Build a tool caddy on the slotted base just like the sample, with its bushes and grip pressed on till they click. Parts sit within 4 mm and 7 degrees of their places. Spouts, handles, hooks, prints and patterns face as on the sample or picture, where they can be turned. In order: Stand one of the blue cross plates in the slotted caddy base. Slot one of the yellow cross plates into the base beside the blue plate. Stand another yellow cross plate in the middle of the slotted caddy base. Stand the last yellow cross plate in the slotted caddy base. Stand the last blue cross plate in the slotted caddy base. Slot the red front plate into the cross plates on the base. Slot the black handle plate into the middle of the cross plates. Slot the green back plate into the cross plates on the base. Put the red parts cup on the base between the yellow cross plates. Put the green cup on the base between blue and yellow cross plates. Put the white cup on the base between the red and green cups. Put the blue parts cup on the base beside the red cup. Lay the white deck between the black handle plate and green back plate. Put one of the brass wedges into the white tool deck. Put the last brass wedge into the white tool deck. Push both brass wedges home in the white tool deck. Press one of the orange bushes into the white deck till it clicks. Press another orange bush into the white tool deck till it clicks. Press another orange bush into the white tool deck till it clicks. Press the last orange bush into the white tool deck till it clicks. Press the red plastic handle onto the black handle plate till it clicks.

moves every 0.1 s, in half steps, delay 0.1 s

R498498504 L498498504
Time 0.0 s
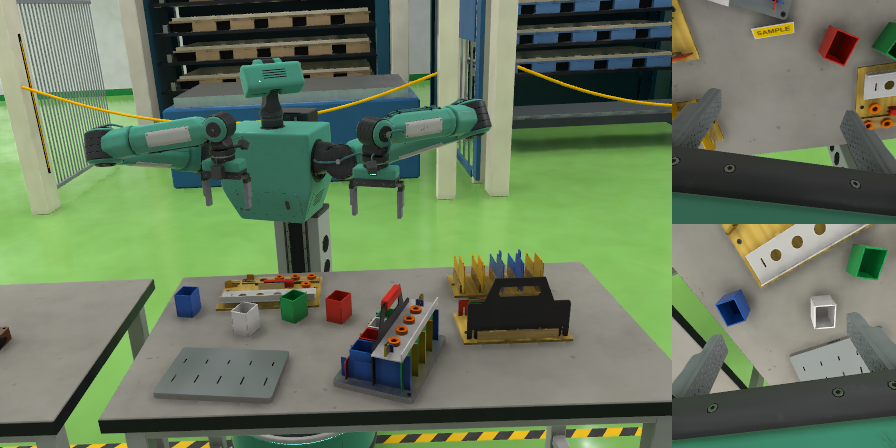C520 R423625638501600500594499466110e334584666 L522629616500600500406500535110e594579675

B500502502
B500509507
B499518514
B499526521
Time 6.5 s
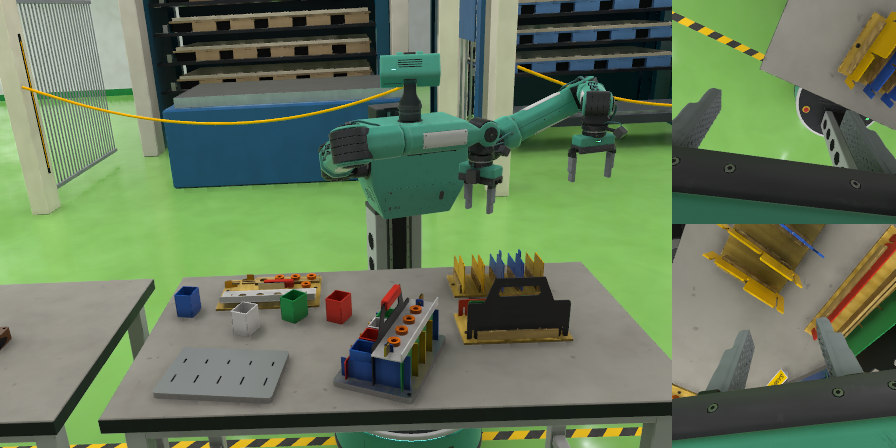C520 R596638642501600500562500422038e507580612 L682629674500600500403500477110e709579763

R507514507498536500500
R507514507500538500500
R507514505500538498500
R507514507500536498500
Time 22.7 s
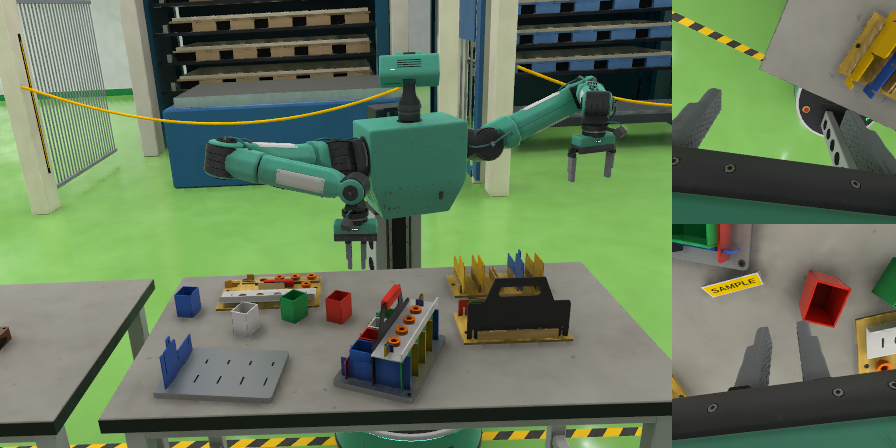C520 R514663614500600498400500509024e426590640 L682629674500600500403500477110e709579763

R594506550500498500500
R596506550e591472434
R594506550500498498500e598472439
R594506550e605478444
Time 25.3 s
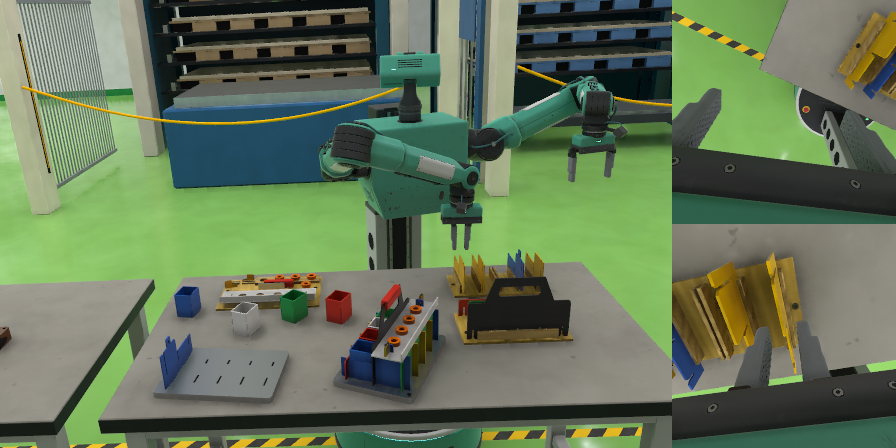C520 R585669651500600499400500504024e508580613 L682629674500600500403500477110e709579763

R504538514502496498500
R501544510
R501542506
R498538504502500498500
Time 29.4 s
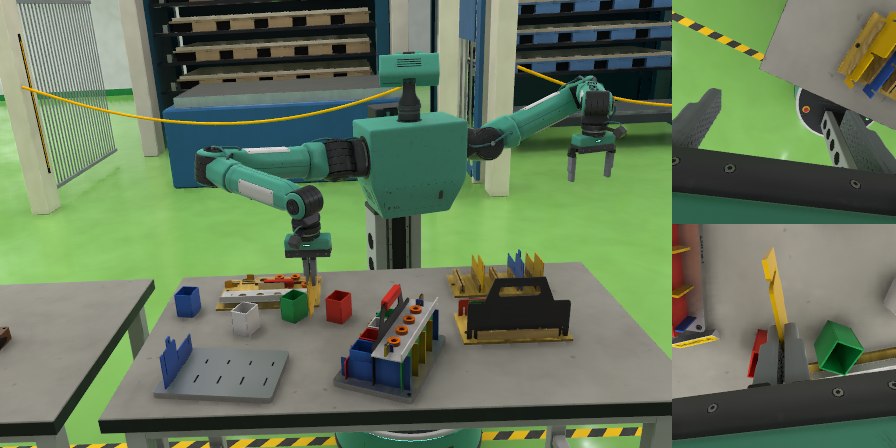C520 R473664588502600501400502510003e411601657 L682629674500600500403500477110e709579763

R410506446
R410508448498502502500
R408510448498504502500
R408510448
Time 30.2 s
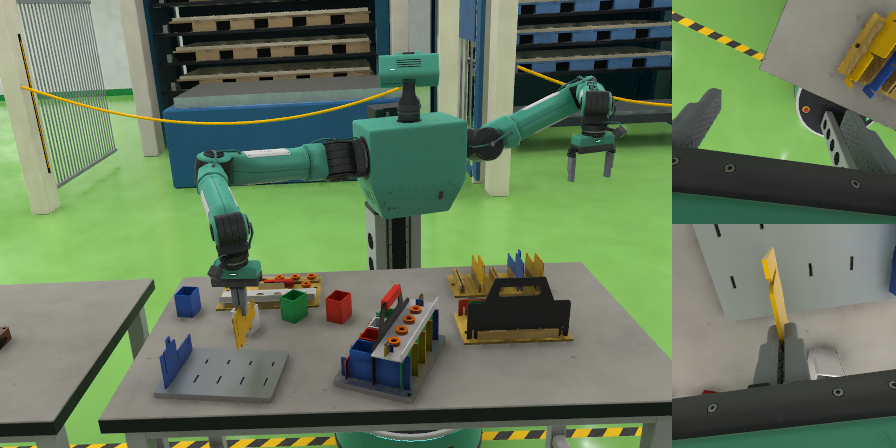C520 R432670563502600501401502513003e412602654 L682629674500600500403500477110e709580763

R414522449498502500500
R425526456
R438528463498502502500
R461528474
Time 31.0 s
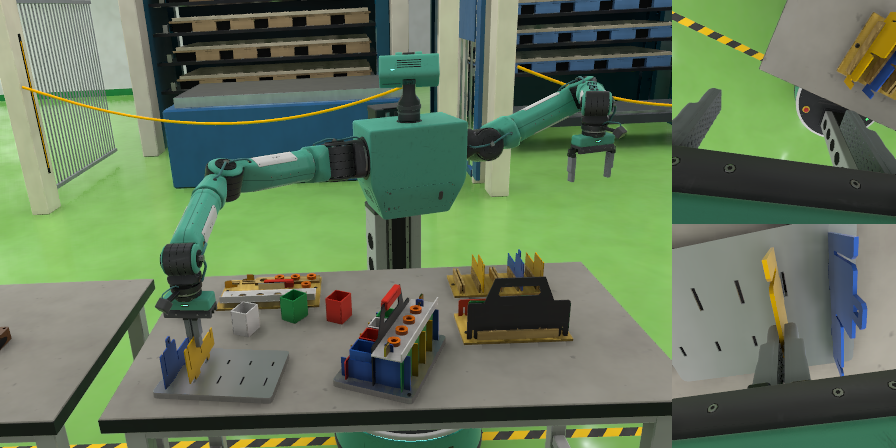C520 R411680551501600501401501515003e420606643 L682629674500600500403500477110e709580763

R502498502
hold
R498506502498500500500
R496512500496502502500
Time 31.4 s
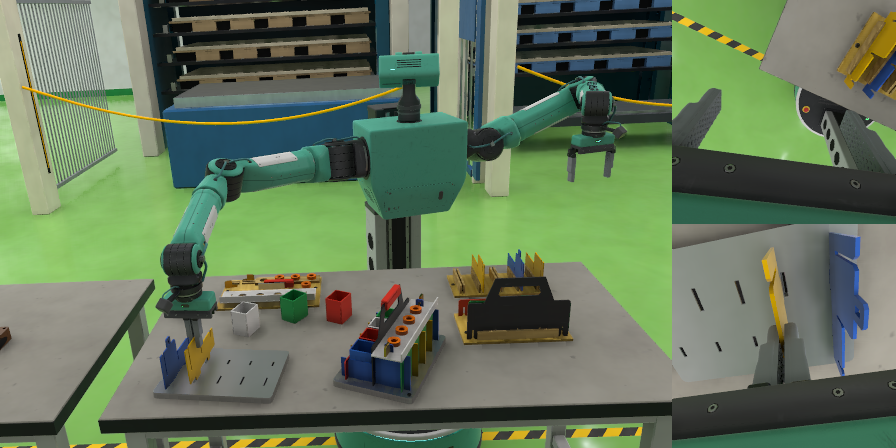C520 R411681551501600500401501515003e420606643 L682629674500600500403500477110e709580763

R496518500
R496524502
R496526502
hold
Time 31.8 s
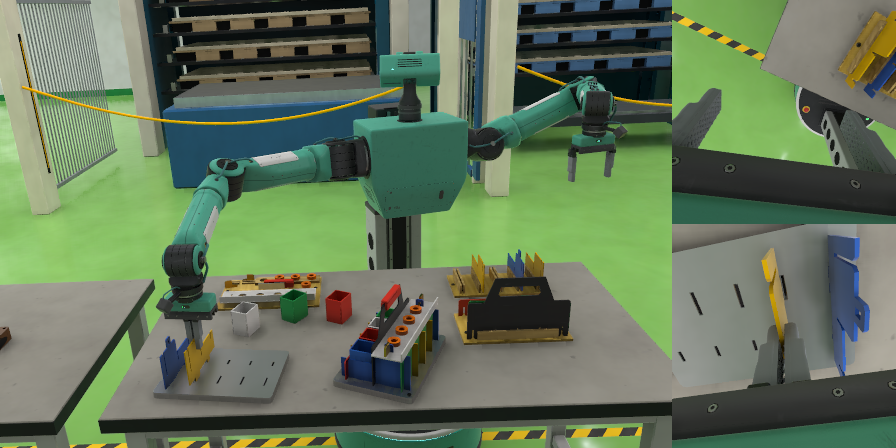C520 R411681551500600498401500515003e420607642 L682629674500600500403500477110e709579763

hold
hold
R496508502
R496494502
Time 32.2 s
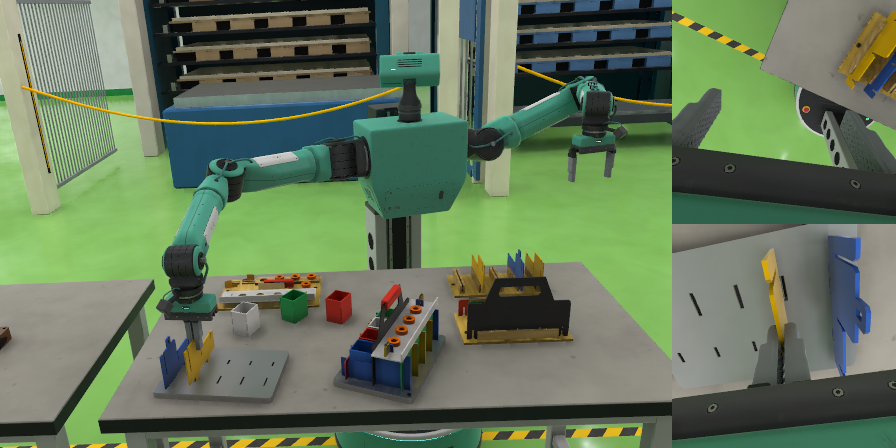C520 R411682551500600499401500515003e420607643 L682629674500600500403500477110e709579763

R496484502
R498476504
R503480506
R502490504
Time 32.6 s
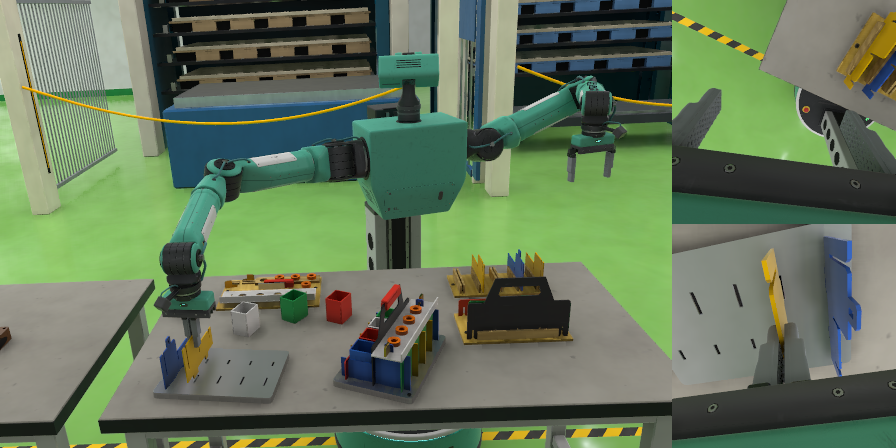C520 R411679551500600499401500515003e419606643 L681629674500600500403500477110e709580763

hold
hold
hold
hold
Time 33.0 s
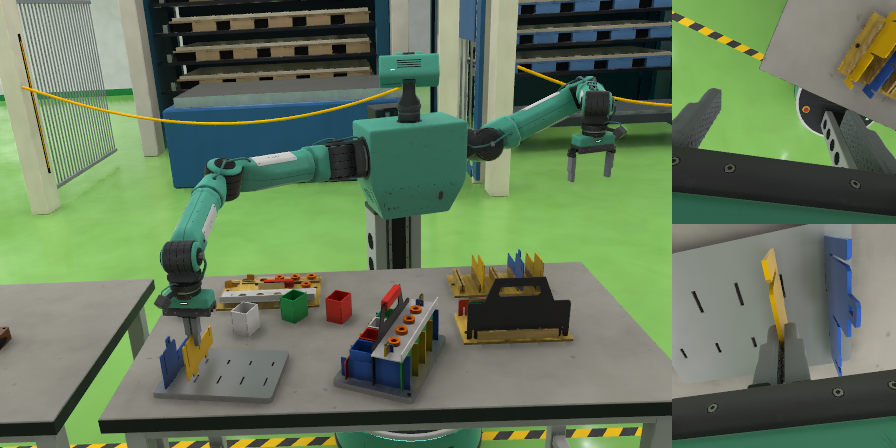C520 R411679551500600499401500515003e420606643 L682629673500600500403500477110e709579763

R502494504
R504494504
R502496504
hold
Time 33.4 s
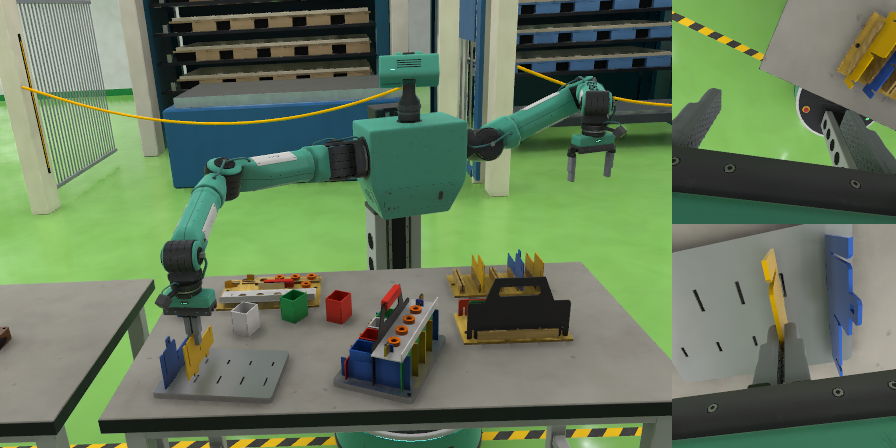C520 R411678551500600499401500515003e419606644 L682629674500600500403500477110e709580763

hold
hold
R498506502
R496514500
R498518500
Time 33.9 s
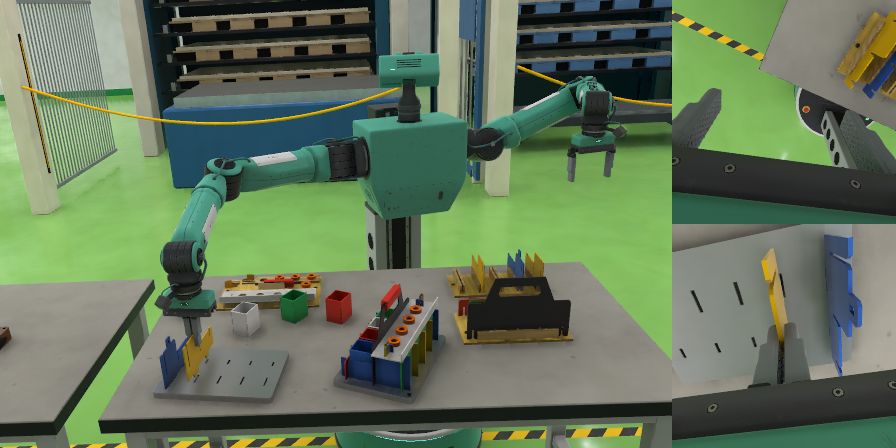C520 R410680551500600499401500515003e420607643 L682629674500600500403500477110e709580763

R500516500
R500514502
R502512502
hold
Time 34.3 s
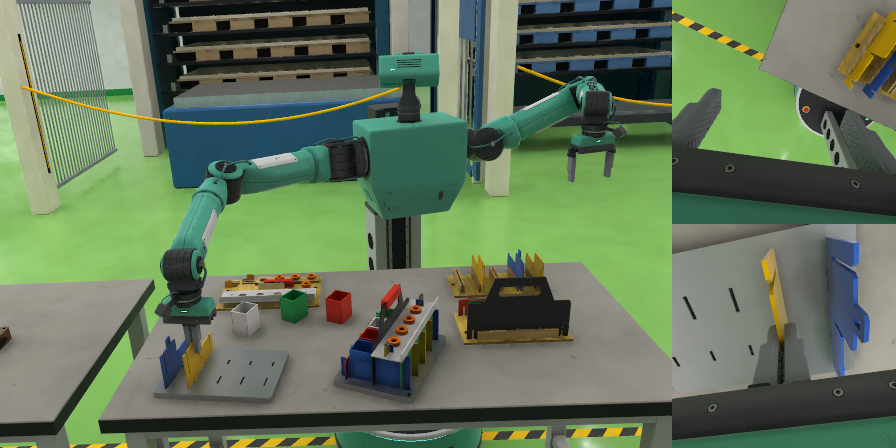C520 R410685551500600499401500515003e420608642 L682629674500600500403500477110e709580763

R500498502
hold
hold
R500498504500500500512
Re506492495
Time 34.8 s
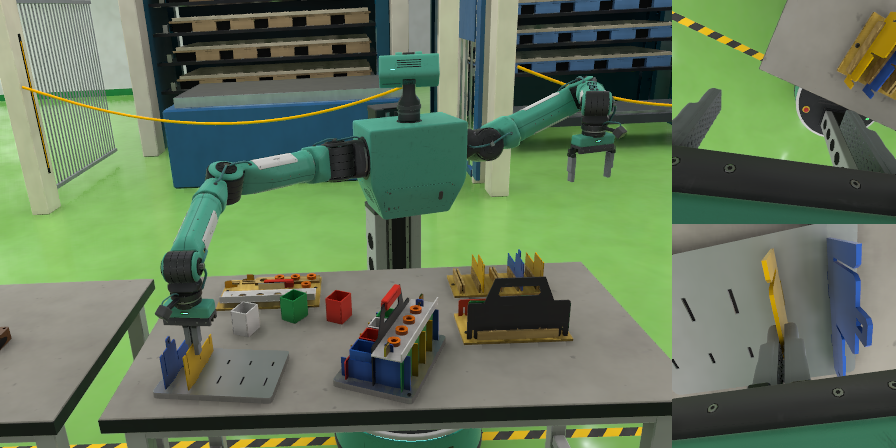C520 R410685551500600499401500515015e420608642 L682629674500600500403500477110e709580763

hold
R502496502
hold
hold
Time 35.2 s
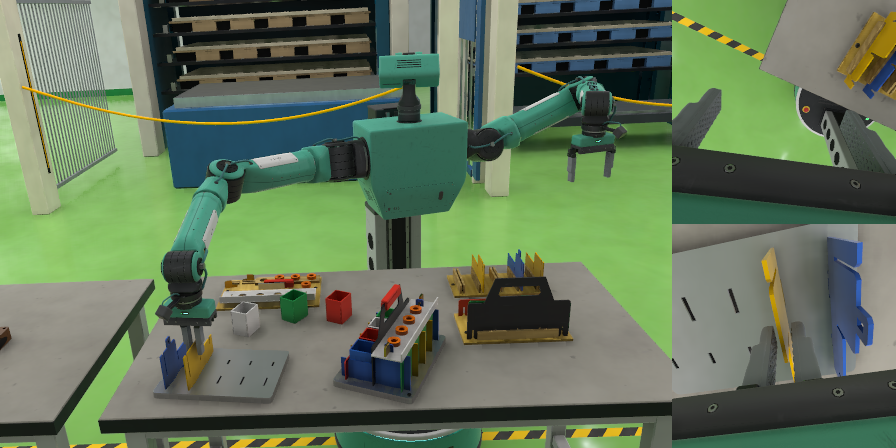C520 R410685551500600499401500515015e421607642 L682629674500600500403500477110e709580763

R500476502
R502454504
R513442509
R526440517500498500500
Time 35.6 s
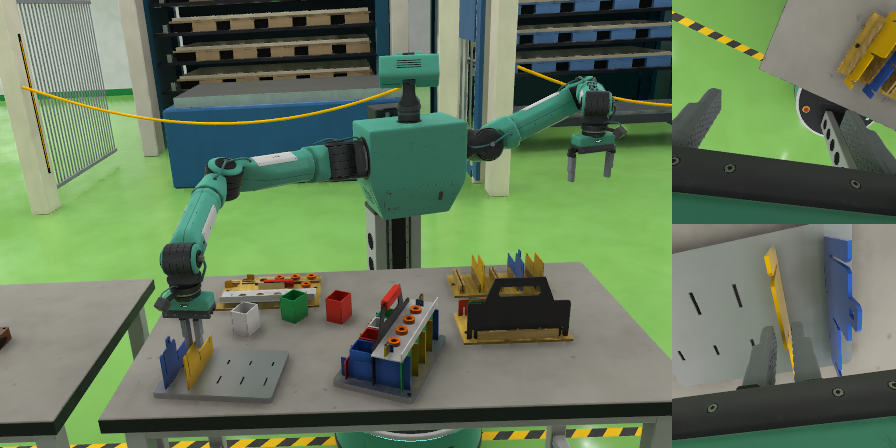C520 R411677552500600499401500515015e419604644 L682629674500600500403500477110e709580763

R550444531
R571452543500498500500
R584462547
R590472550
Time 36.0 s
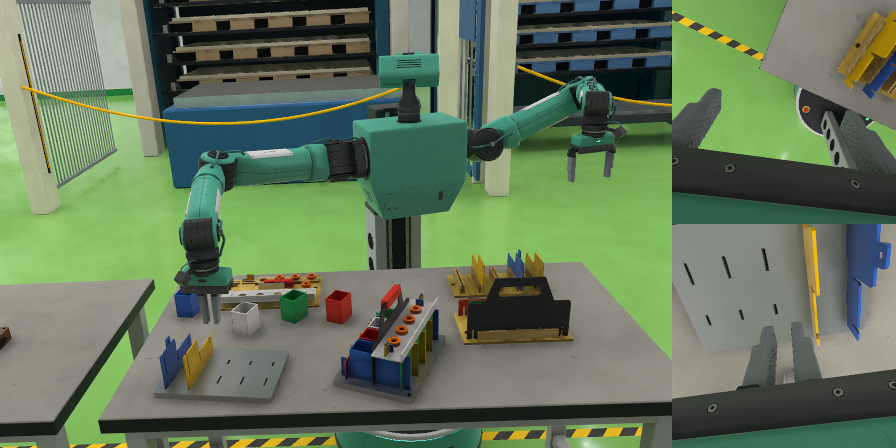C520 R425666559500600499401500514015e413602653 L682629674500600500403500477110e709580763

R594480552500498500500
R592484552e490496517
R592488552502498500500e495490511
R594490552
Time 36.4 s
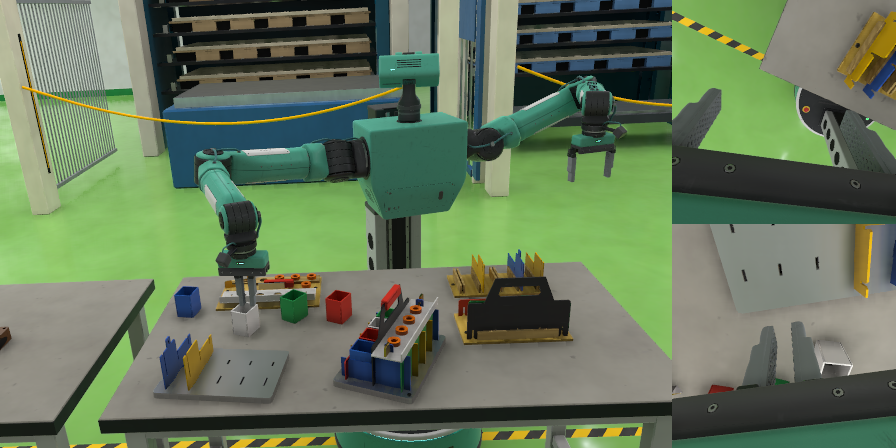C520 R446663570499600498401500513015e410601658 L682629674500600500403500477110e709579763

R594492552502498498500
R594494552500498498509
R594496552500498500500
R594498554502498500500
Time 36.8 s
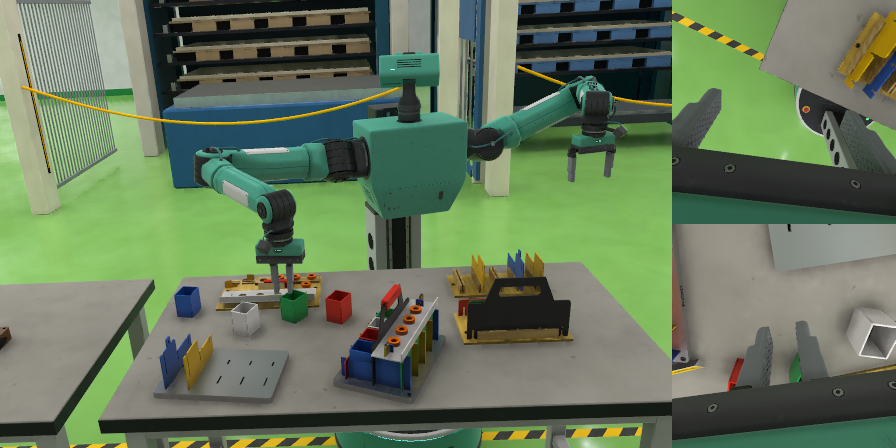C520 R470662583499600498401500511024e411601657 L682629674500600500403500477110e709579763

R594498552e517478476
R592498552
R592498552500498500500
R592500552
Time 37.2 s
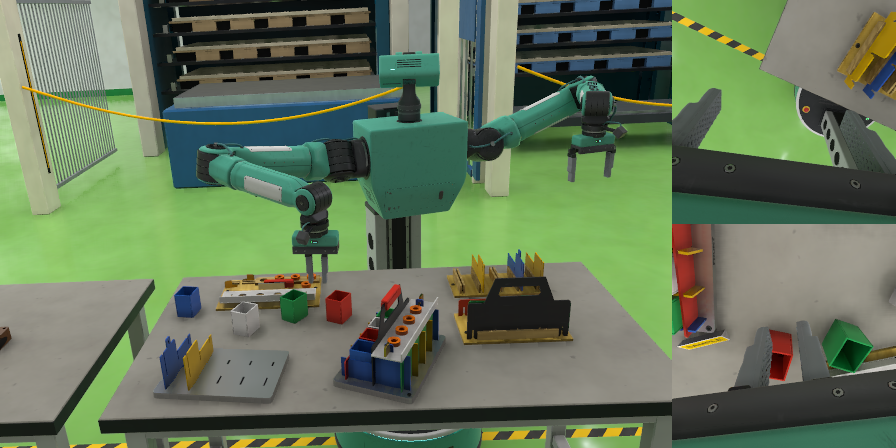C520 R488662593499600499401499510024e415597651 L682629674500600500403500477110e709579763

R592500550500498498500
R592502550500498498500e545472453
R590502550e551468450
R592502550500498500500e556474446
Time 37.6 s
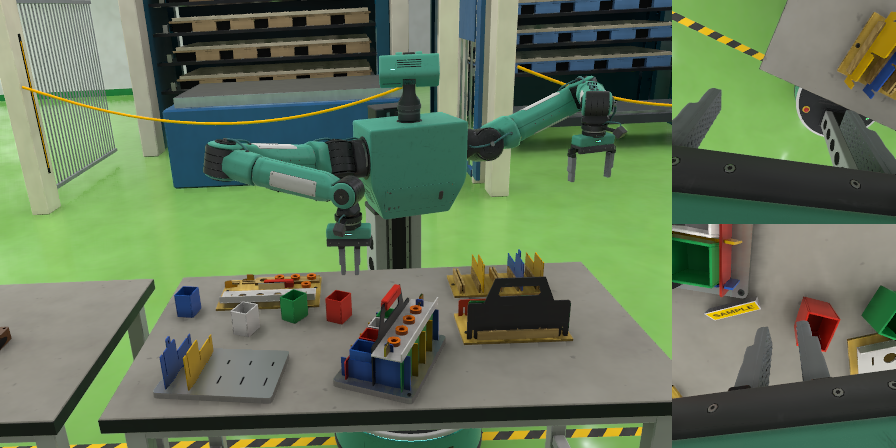C520 R509662604499600498400500509024e424591641 L682629674500600500403500477110e709579763

R592502552e562472445
R592504550500498498500
R590504550500498498500
R590504550502498500500
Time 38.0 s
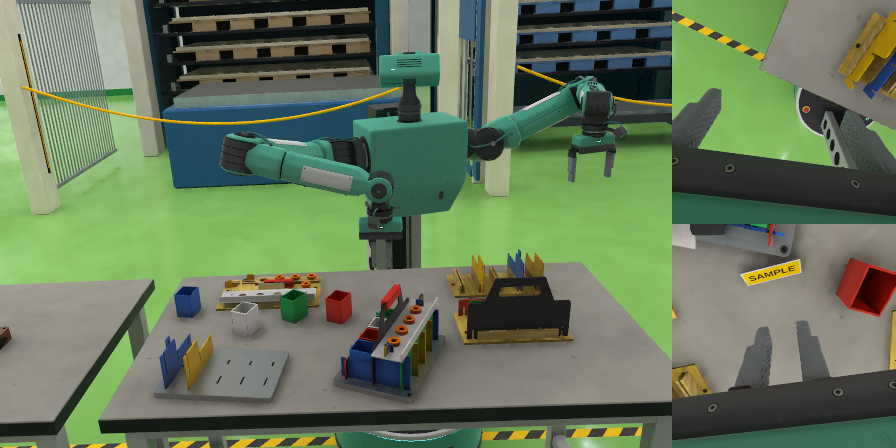C520 R529663615500600498400500507024e440586629 L682629674500600500403500477110e709579763

R592504550e595478447
R590504550500498498500e600478455
R590504550e600486459
R590506550500498498500e607490462
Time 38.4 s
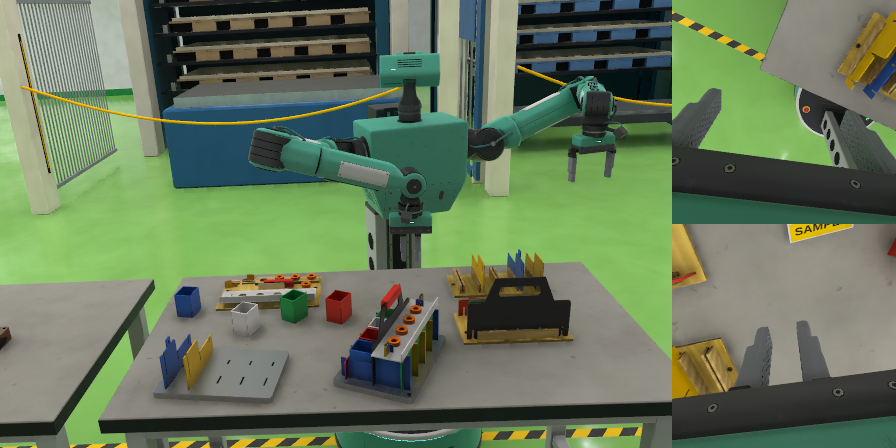C520 R550665626500600499400500506024e462581618 L682629674500600500403500477110e709579763

R590506549500498500500e611492468
R590506549500498500500e612496476
R590508550e611498482
R590506550500498498500e614500490
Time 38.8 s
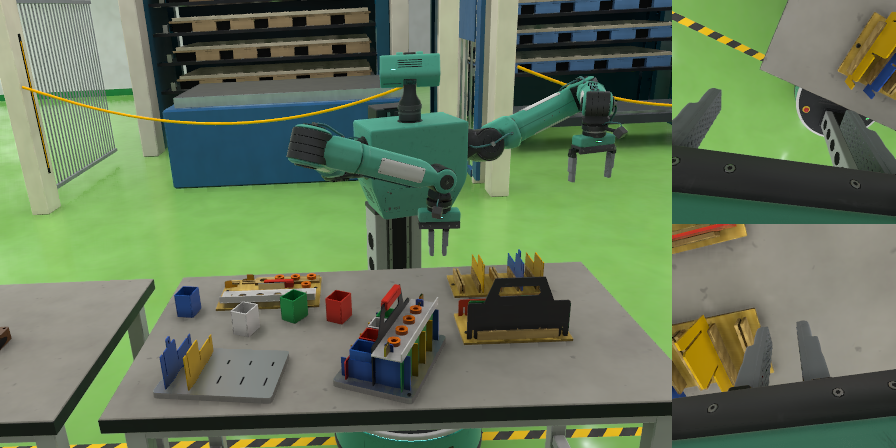C520 R571667637499600499400499505024e488579613 L682629674500600500403500477110e709579763

R590506550
R586508549500498498500
R577508544
R566506537500498500500
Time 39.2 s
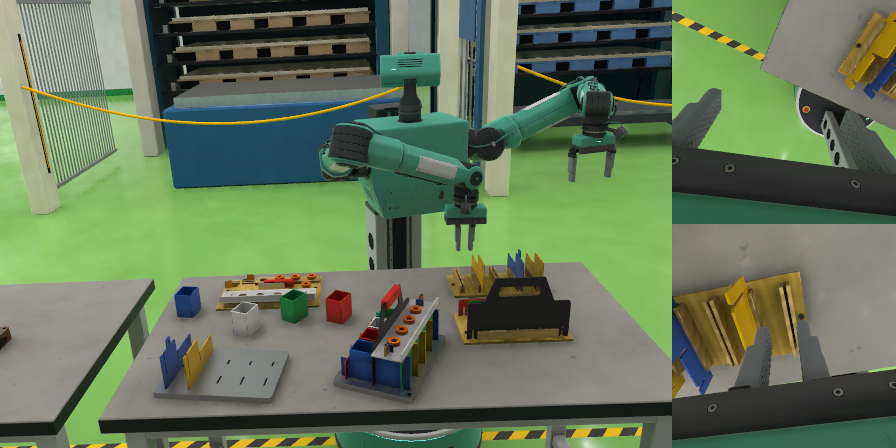C520 R591669648500600499400500504024e511581613 L682629674500600500403500477110e709579763

R547504527
R528502517
R511500509
hold
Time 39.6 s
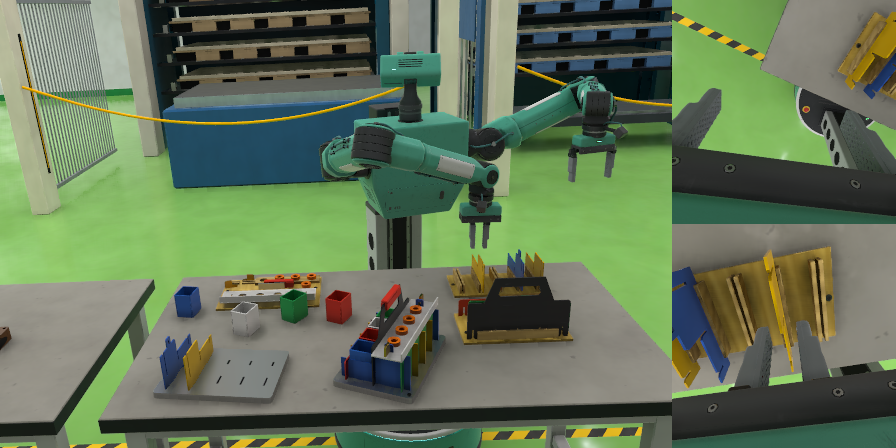C520 R599669652499600499400499503024e520582614 L682629674500600500403500477110e709579763

R498498500500500498500
hold
hold
hold
R496498500
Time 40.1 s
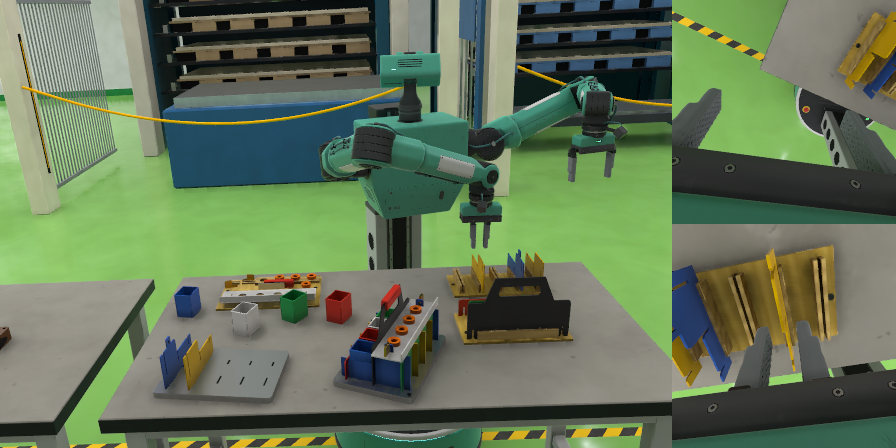C520 R599669652500600499400500503024e520582614 L682629674500600500403500477110e709579763

R494500501
R494500501
hold
hold
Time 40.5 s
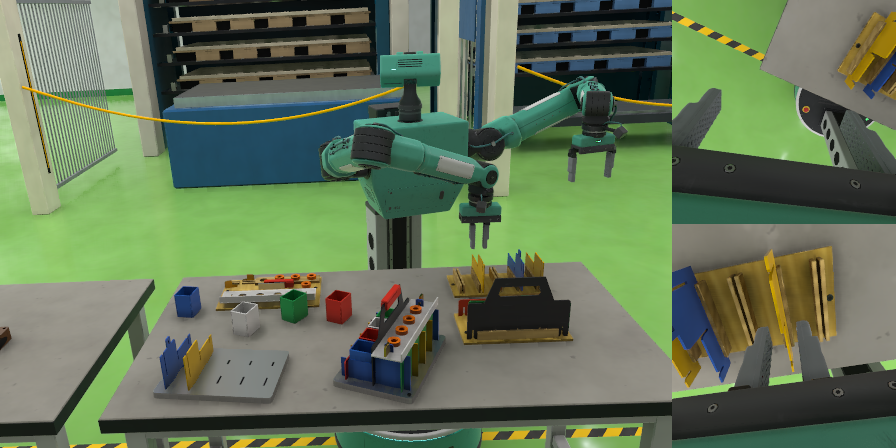C520 R598670652500600499400500503024e520582614 L682629674500600500403500477110e709579763

R502518504
R507536507502498498500
R505544508
R500542504
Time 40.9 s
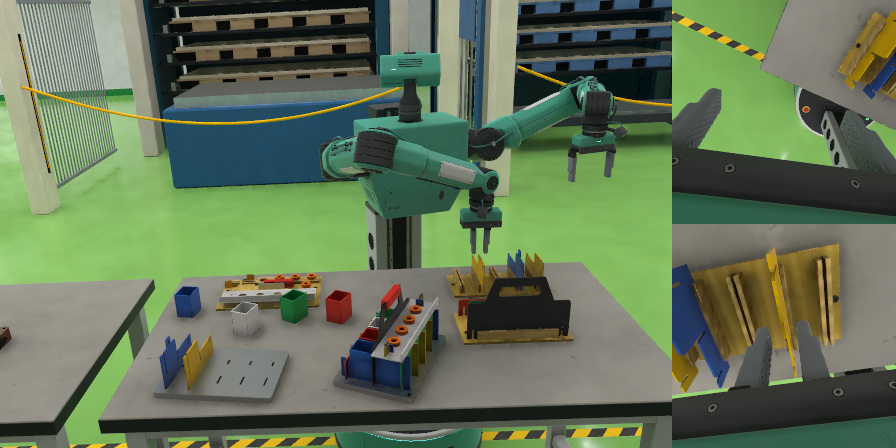C520 R600676652501600499400501502024e522586613 L682629674500600500403500477110e709579763

R498538502
R498528502
R496516500e504504500
hold
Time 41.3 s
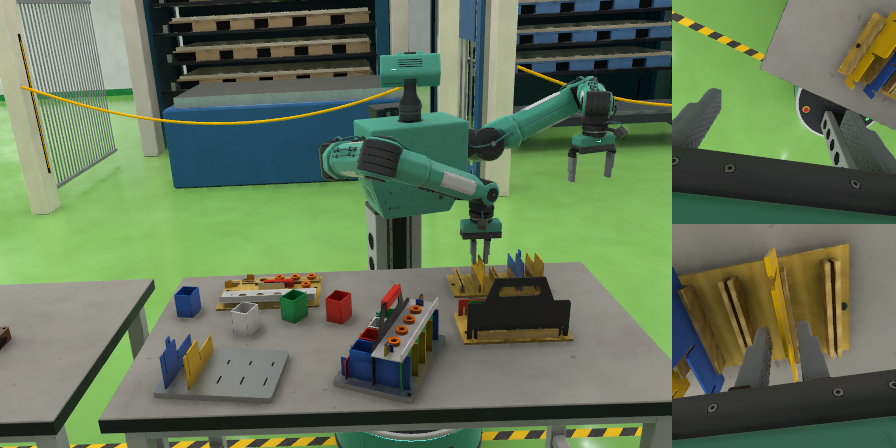C520 R600683652501600499400501502024e524589613 L682629674500600500403500477110e709579763

hold
R498498502500500500476
hold
hold
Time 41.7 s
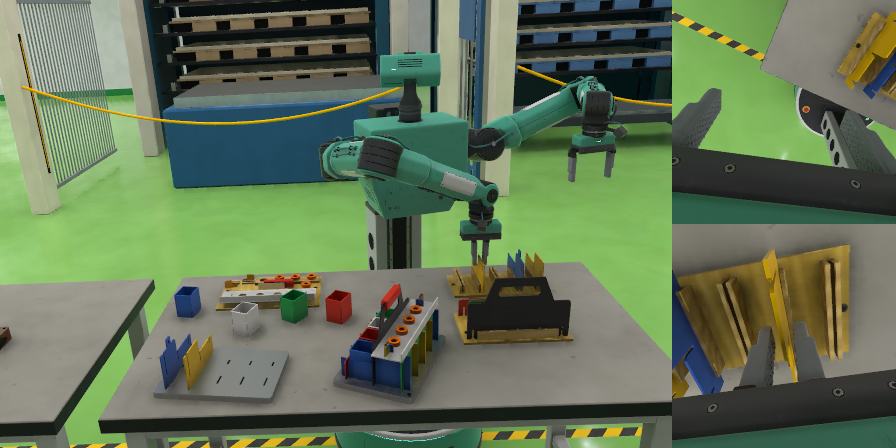C520 R600683652501600500400501502003e524589613 L682629674500600500403500477110e709579763

hold
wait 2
R498476502
R496452500
R485436494
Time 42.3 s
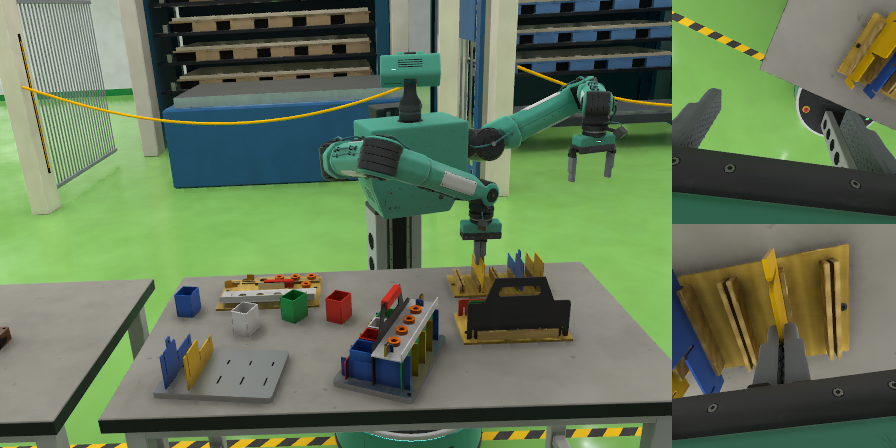C520 R600678652501600500400501502003e523586613 L682629674500600500403500477110e709579763

R470428485
R447432474500502500500
R427444462
R414456453502502500500
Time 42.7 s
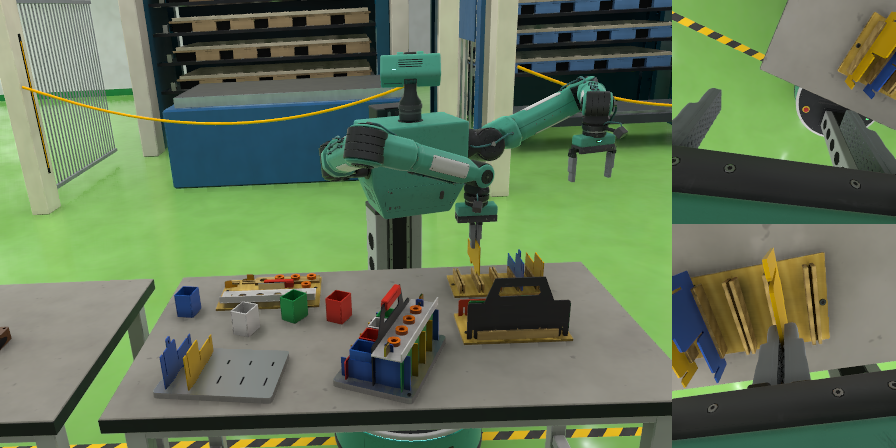C520 R589664646501600499400501503003e507579613 L682629674500600500403500477110e709579763

R408466452
R408474450500502500500
R406480448e389498514
R406484448500502502500e392500520
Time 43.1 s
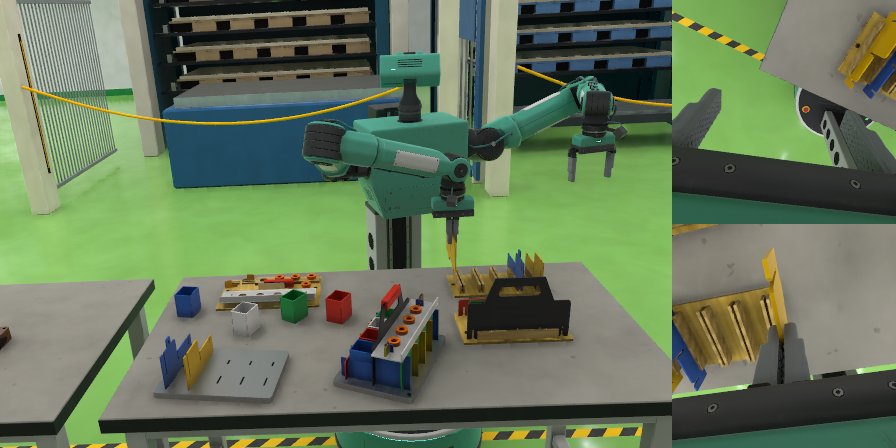C520 R569658634502600500400502504003e480578614 L682629674500600500403500477110e709579763

R406488450e394506524
R406492448500502500500
R406494448
R406494448498502500500
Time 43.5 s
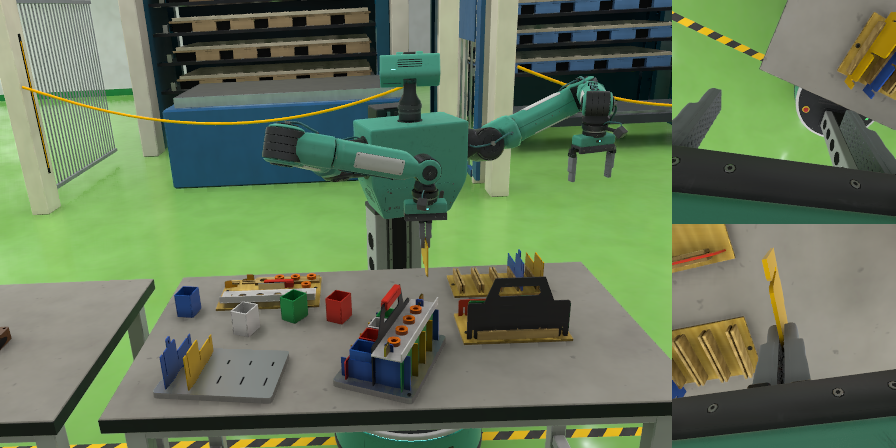C520 R551657624502600500400502505003e456581621 L682629674500600500403500477110e709580763

R406496448
R406500448500502502500e418520545
R406500446500504502500e427520546
R408502448e431524546
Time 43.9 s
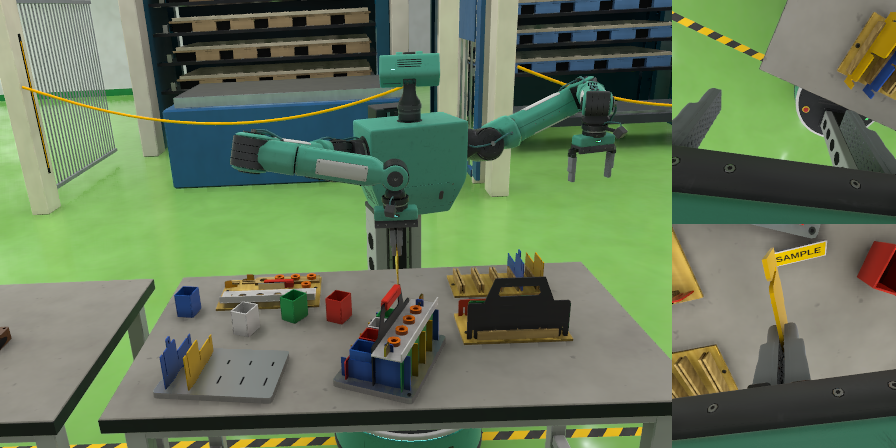C520 R530656612501600500400501507003e437586631 L682629674500600500403500477110e709580763

R408502448500502500500e437528545
R406504448500502500500e444528544
R408506446e452526541
R408506448498502500500e460524539
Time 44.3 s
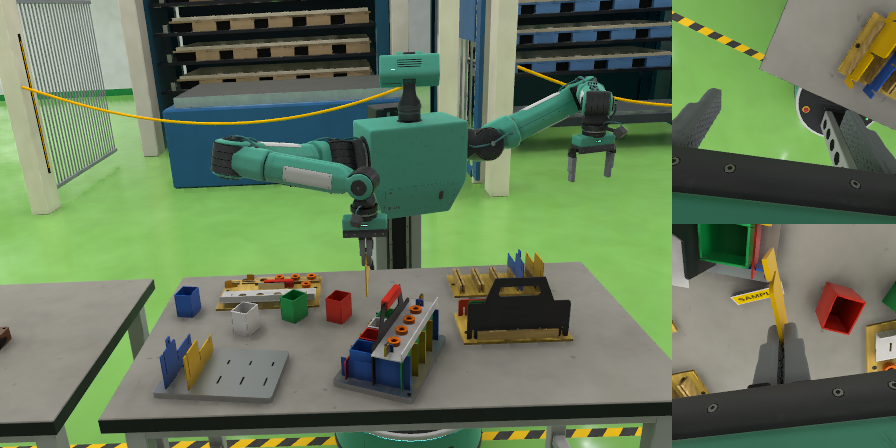C520 R509657599501600500400501509003e424593641 L682629674500600500403500477110e709580763

R408508448e464524536
R410508448500502500500e473520529
R408510448e479516524
R408510448498502500500
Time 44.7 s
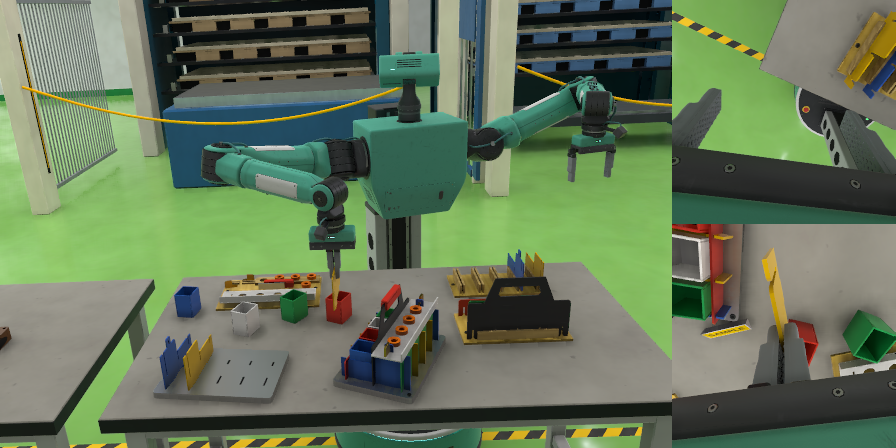C520 R488660587502600500401502510003e417597649 L682629674500600500403500477110e709580763

R408512448498504500500
R410514448
R410514448
R410516448500502502500
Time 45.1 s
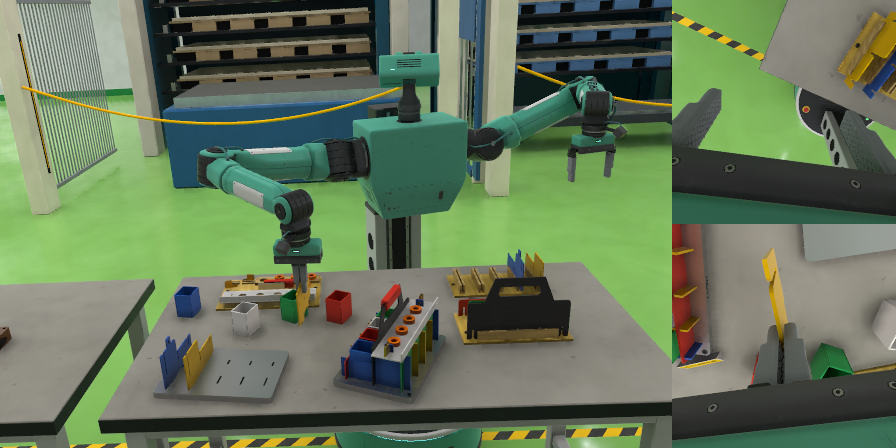C520 R468663575502600500401502512003e414601652 L682629674500600500403500477110e709580763

R410518448e505504491
R410520448498502500500e509498487
R412522447
R414524447498502500500
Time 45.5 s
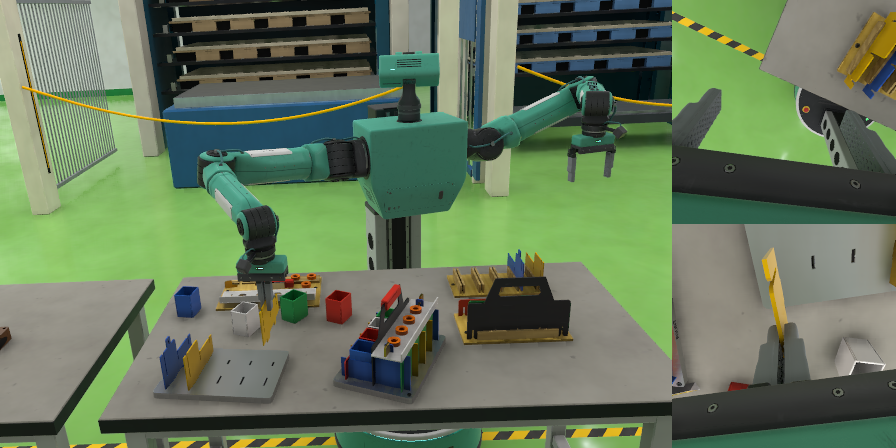C520 R447668563501600500401501513003e415602650 L682629674500600500403500477110e709580763

R416528449
R425532454498502500500
R440532462
R461528476
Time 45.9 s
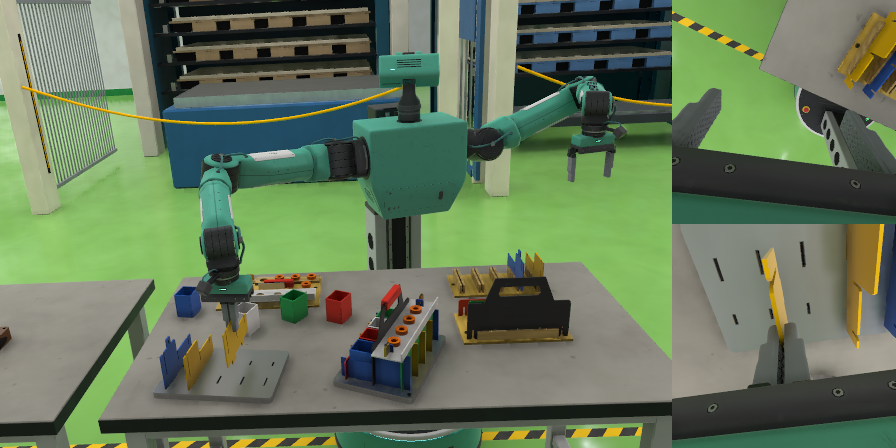C520 R427676552502600500401502514003e419605644 L682629673500600500403500477110e709580763

R483524488
R496512496
hold
hold
